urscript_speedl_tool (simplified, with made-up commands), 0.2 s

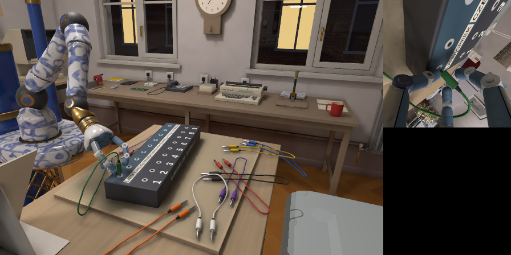R -215 376 650, 62 54 -56, 48 -83 -27, 29, tips 0 -21 147, 20 11 147, -20 12 147. Base. Camera 478, 0 36 93, 100 -1 0

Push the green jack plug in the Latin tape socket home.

speedl(in_tool([0.000, 0.016, -0.002, 0.14, 0.05, 0.08]), a=5)
rq_move(203)
set_thumb([0.000, 0.000, 0.000])
set_index([0.000, 0.000, 0.000])
set_middle([0.000, 0.000, 0.000])
set_base([0.000, 0.000, 0.00])
